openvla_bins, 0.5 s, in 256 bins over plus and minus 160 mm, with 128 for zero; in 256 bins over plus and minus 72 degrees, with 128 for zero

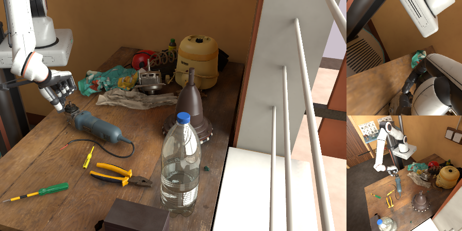R -418 -28 1227, 26 77 59, -17 -56 81, 0, tips 24 53 155, 26 80 157, 9 63 93, -14 59 84, -30 57 76. Base. Camera 1511, 3 -83 -56

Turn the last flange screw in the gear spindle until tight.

128 128 128 130 92 103 0 128 128 128 128 128 128 128 126 134 128 128 134 128 126 133 128 128 128
